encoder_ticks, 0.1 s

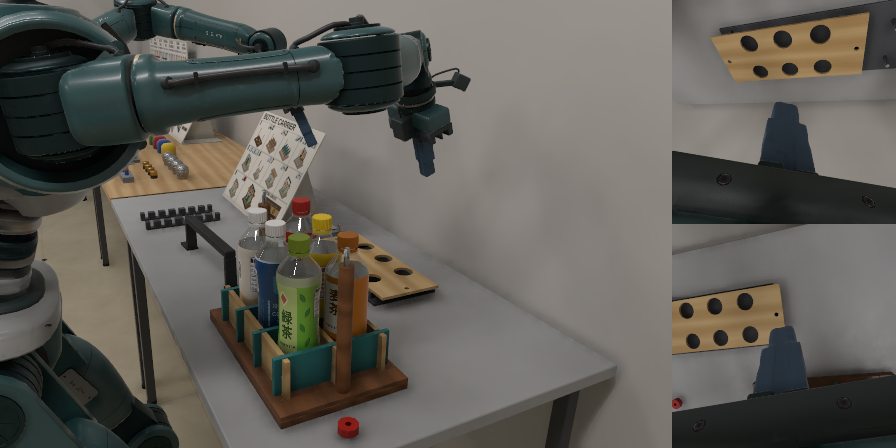R joints 98 21 -95 72 -94 72 48, 624 -79 1031, 35 12 -93, 9 -99 -9, 0. L joints 119 50 -119 104 -81 55 -154, 529 202 1035, 35 -24 -90, 42 91 -8, 0. Torso joints 404. Base. Camera 37 -857 1262, 44 83 -33, 89 -46 2
3163,2287,970,2862,977,2871,2595,0,3396,2619,691,3227,1129,2677,298,0,404,0,0,2048

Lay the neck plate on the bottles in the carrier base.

3141,2226,959,2811,938,2831,2658,0,3365,2601,684,3091,1144,2679,306,0,404,0,0,2048
